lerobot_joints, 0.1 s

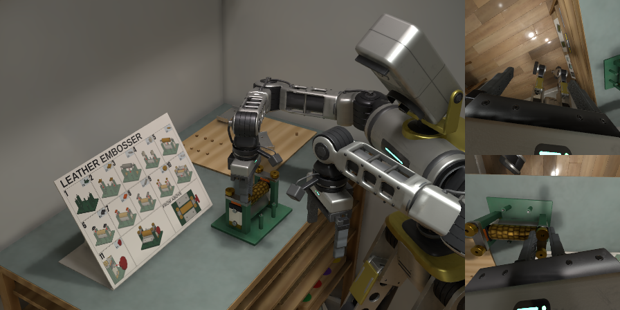R joints 84 49 -76 111 90 -101 -81, 409 -196 135, 0 0 -100, 61 79 0, 24. L joints 123 45 -97 111 -62 97 -113, 369 165 264, 0 0 -100, 0 -100 0, 110. Torso joints 413. Base. Camera 862 1045 1045, -27 -81 -51, -95 32 -1
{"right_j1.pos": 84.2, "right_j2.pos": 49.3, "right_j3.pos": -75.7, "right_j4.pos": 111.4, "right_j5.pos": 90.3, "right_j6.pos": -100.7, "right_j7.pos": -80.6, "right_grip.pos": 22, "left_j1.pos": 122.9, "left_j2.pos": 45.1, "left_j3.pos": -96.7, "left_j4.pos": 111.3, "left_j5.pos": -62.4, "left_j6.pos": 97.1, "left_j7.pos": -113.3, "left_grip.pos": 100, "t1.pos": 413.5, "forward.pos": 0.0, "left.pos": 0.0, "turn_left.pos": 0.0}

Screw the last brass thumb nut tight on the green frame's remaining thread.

{"right_j1.pos": 83.6, "right_j2.pos": 49.4, "right_j3.pos": -75.0, "right_j4.pos": 111.5, "right_j5.pos": 90.1, "right_j6.pos": -100.9, "right_j7.pos": -51.6, "right_grip.pos": 0, "left_j1.pos": 122.9, "left_j2.pos": 45.1, "left_j3.pos": -96.7, "left_j4.pos": 111.4, "left_j5.pos": -62.4, "left_j6.pos": 97.1, "left_j7.pos": -113.3, "left_grip.pos": 100, "t1.pos": 413.5, "forward.pos": 0.0, "left.pos": 0.0, "turn_left.pos": 0.0}
